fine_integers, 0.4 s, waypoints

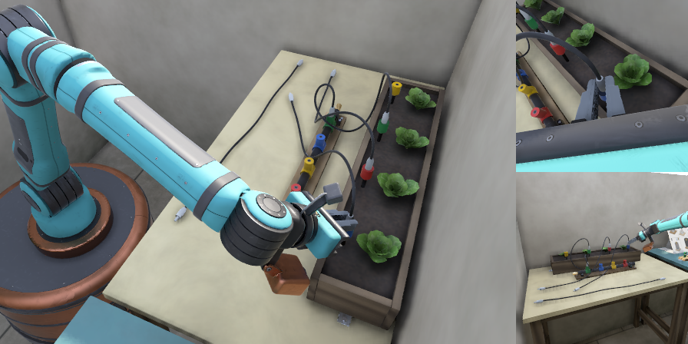R 899 -182 157, 60 59 -54, 70 -71 1, 12. Camera 843 -642 762, -15 66 -74, 97 23 0
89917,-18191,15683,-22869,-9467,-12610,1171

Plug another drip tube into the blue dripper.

89997,-18149,14143,-23159,-9544,-12198,0
